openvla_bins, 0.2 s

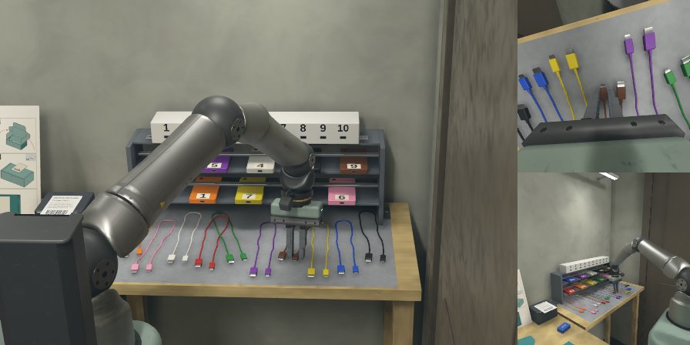R 86 183 1968, 0 96 27, -97 -7 23, 15. Camera 978, -3 -91 -40

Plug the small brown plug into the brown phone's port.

128 128 128 128 128 128 0
